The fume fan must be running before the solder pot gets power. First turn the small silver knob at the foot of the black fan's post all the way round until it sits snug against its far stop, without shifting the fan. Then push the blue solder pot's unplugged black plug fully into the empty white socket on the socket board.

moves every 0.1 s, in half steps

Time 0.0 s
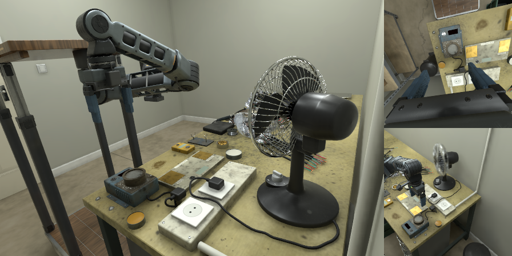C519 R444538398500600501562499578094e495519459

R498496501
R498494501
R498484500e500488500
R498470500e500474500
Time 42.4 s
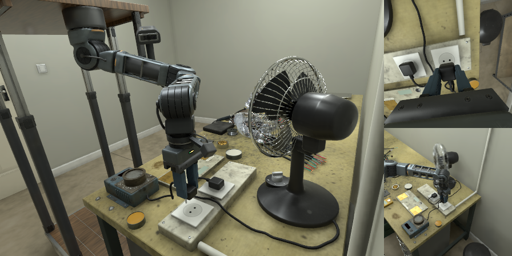C519 R490586368499600500438500422035e490521458

hold
hold
hold
hold
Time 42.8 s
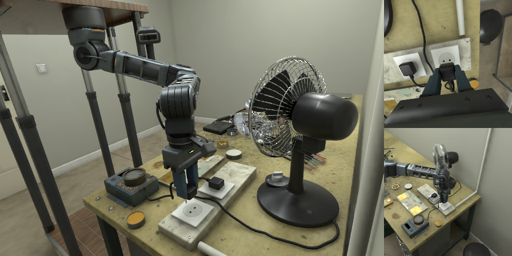C519 R490586368499600500438500422035e490521458

hold
hold
hold
hold
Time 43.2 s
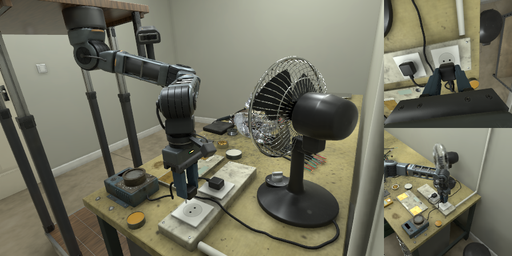C519 R490586368499600500438500422035e490521458

hold
hold
hold
hold
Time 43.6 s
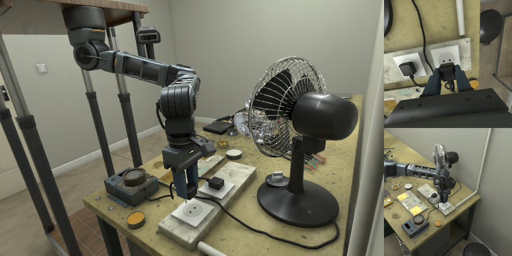C519 R490586368499600500438500422035e490521458

hold
hold
hold
hold
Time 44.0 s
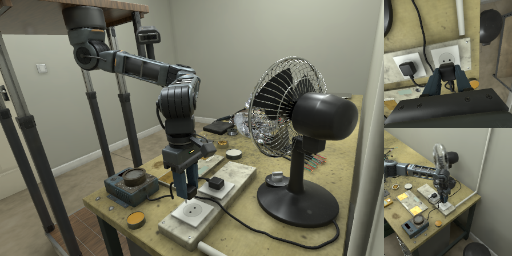C519 R490586368499600500438500422035e490521458

hold
hold
hold
hold
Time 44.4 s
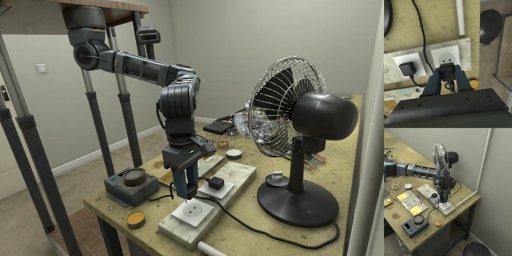C519 R490586368499600500438500422035e490521458

hold
hold
hold
hold
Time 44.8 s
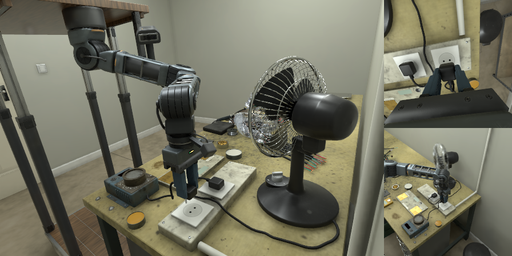C519 R490586368499600500438500422035e490521458

hold
hold
hold
hold
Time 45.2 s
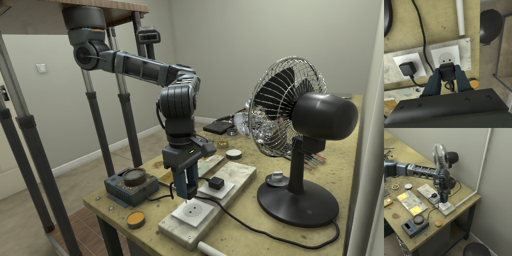C519 R490586368499600500438500422035e490521458

hold
hold
hold
hold
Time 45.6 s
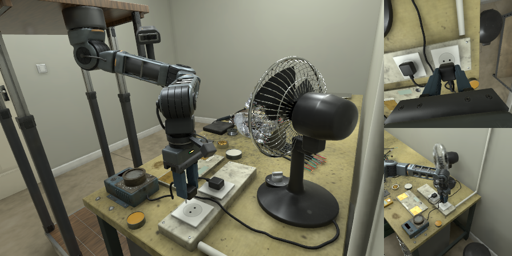C519 R490586368499600500438500422035e490521458

hold
hold
hold
hold
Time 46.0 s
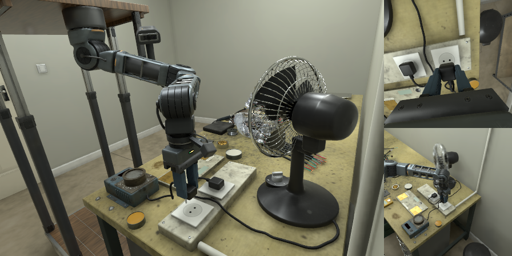C519 R490586368499600500438500422035e490521458

hold
hold
hold
hold
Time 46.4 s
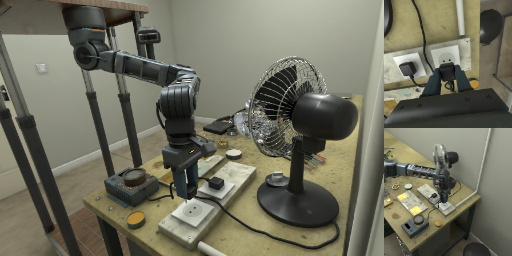C519 R490586368499600500438500422035e490521458

hold
hold
hold
hold
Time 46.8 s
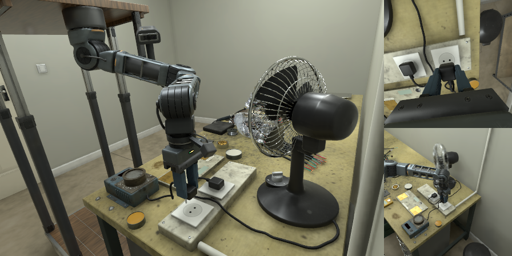C519 R490586368499600500438500422035e490521458

hold
hold
R507506498500502500500
R511518497
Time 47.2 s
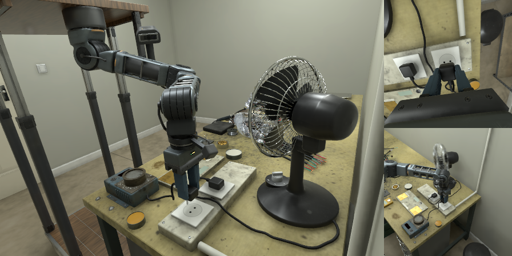C519 R491587368499600500437500422035e490522458

R507522498
R502520499
R500516500
R500512502
